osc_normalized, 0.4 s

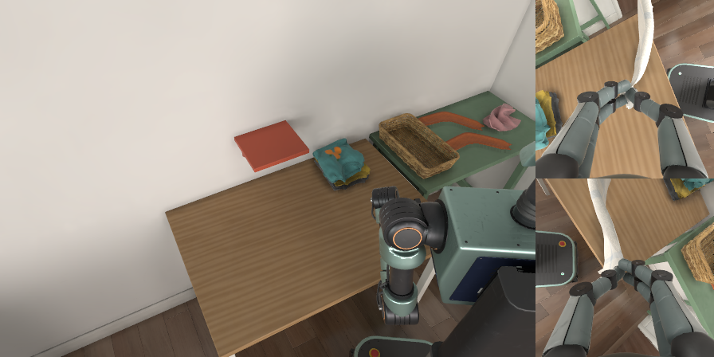R 403 -131 175, 32 50 -81, 93 0 36, 0, tips 0 -8 146, 12 0 146, -12 4 148. L 376 117 171, 34 -44 -83, -94 -17 -29, 0, tips 0 10 145, 12 0 147, -12 -2 146. Base. Camera -497 478 1297, 67 9 -74, 10 -99 -3

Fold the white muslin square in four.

[-0.115, -0.066, 0.011, 0.029, -0.045, -0.078, 1.00, 0.000, 0.000, 0.000, 0.000, 0.000, 0.000, 0.000, 0.000, 0.000, -0.032, -0.061, 0.012, -0.041, -0.061, -0.054, 1.00, 0.000, 0.000, 0.000, 0.000, 0.000, 0.000, 0.000, 0.000, 0.000, 0.000, 0.000, 0.000]
